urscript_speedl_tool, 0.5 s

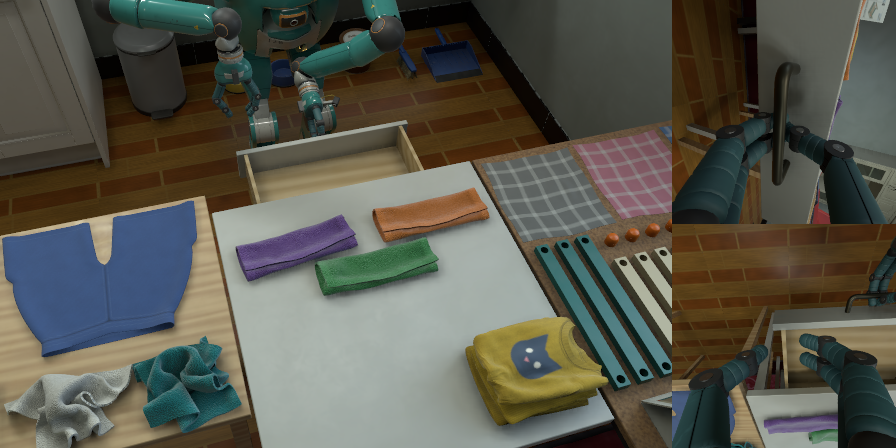R -222 1116 1225, 5 99 -16, 96 0 28, 34, tips 0 -26 145, 12 25 146, -12 25 146. L -10 1284 1289, 25 35 -90, 11 -94 -34, 0, tips 0 1 142, 12 -3 144, -12 -2 145. Base. Camera 1993, 2 79 61, 100 -2 0

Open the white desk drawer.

speedl(in_tool([0.000, 0.000, 0.000, 0.00, 0.00, 0.00]), a=5) # right
rq_move(186) # right
set_thumb([0.000, 0.000, 0.000]) # right
set_index([0.000, 0.000, 0.000]) # right
set_middle([0.000, 0.000, 0.000]) # right
speedl(in_tool([0.000, -0.009, -0.024, 0.00, 0.00, 0.00]), a=5) # left
rq_move(255) # left
set_thumb([0.000, 0.000, 0.000]) # left
set_index([0.000, 0.000, 0.000]) # left
set_middle([0.000, 0.000, 0.000]) # left
set_base([0.000, 0.000, 0.000])
